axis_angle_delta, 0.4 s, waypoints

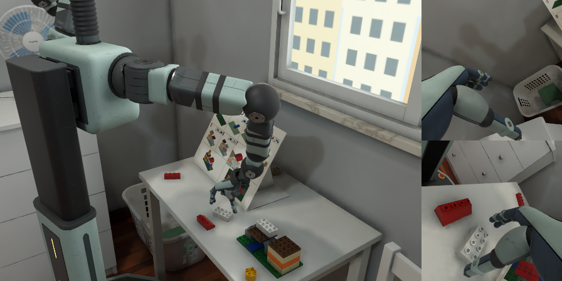R 289 -288 51, 0 1 -100, -6 100 1, 78, tips 12 -6 104, 20 85 105, 6 84 105, -9 34 55. L 277 387 466, 0 0 -100, -100 0 0, 81, tips 13 10 103, 18 -89 104, 3 -90 105, -11 -90 102. Base. Camera -512 -960 792, 67 61 -43, 67 -75 -1

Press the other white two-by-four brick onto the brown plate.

right position: 0.0 0.4 -1.4; rotation: 0.15 -0.02 -0.99 0.2; gripper: 7.1; thumb: 0.1 0.5 0.0; index: 0.0 -0.5 0.0; middle: 0.0 -0.5 0.0; ring: 0.0 -0.1 -0.1
left position: 0.0 -0.1 0.0; rotation: -0.42 -0.91 -0.03 0.1
base: 0.0 0.0 0.0
